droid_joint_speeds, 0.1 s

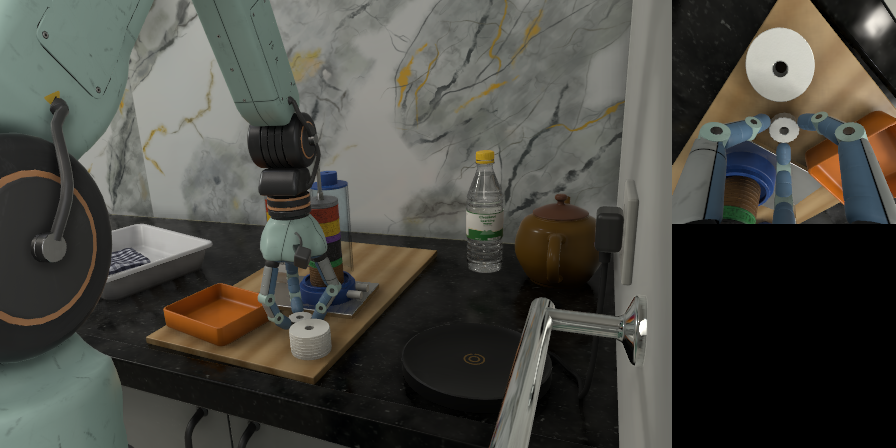R joints 10 29 115 2 29 -93, 421 -75 35, -1 0 -100, 16 99 0, 37, tips 0 -27 147, 23 13 146, -23 13 146. Torso joints 286. Base. Camera -265 -252 369, 95 16 -28, 14 -99 -7

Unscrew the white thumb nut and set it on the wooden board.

[0.22, -0.27, 0.03, 0.40, 0.21, -0.42, 0.47, 0.000, -0.054, 0.003, 0.048, 0.027, -0.001, -0.050, 0.027, -0.001, 0.000, 0.000, 0.000, 0.00]
